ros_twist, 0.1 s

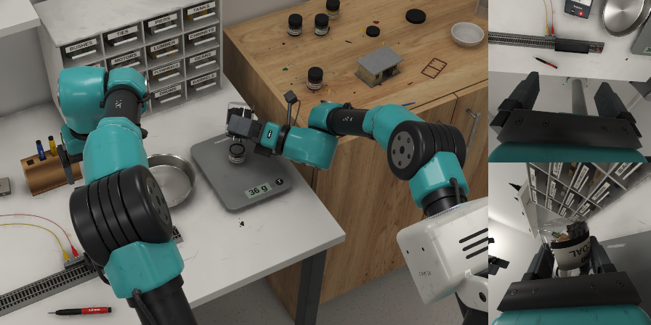R 872 -105 112, 69 72 3, 46 -41 -78, 59. L 710 247 293, 0 0 -100, 0 -100 0, 94. Camera -318 391 1437, 61 -26 -75, -38 -92 1

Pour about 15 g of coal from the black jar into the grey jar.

right_twist: {linear: {x: -0.003, y: 0.002, z: 0.005}, angular: {x: -0.07, y: -0.05, z: 0.00}}
right_gripper: {position: 0.049}
left_twist: {linear: {x: 0.000, y: 0.000, z: 0.000}, angular: {x: 0.00, y: 0.00, z: 0.00}}
left_gripper: {position: 0.094}
